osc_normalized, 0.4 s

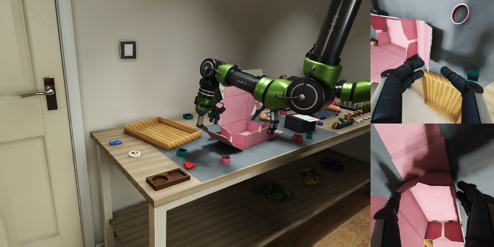R 532 -103 869, 19 10 -98, -98 10 -18, 114, tips 0 -74 146, 12 58 149, -12 56 151. L 517 253 935, 26 -45 -85, -12 86 -49, 33, tips 0 25 146, 12 -25 147, -12 -24 146. Base. Camera -257 910 1277, 78 -54 -32, -56 -83 3

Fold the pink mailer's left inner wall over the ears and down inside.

[0.000, 0.000, 0.000, 0.000, 0.000, 0.000, -0.57, 0.000, 0.000, 0.000, 0.000, 0.000, 0.000, 0.000, 0.000, 0.000, -0.006, -0.027, -0.365, -0.407, -0.055, -0.004, 0.49, 0.000, 0.000, 0.000, 0.000, 0.000, 0.000, 0.000, 0.000, 0.000, 0.000, 0.000, 0.000]
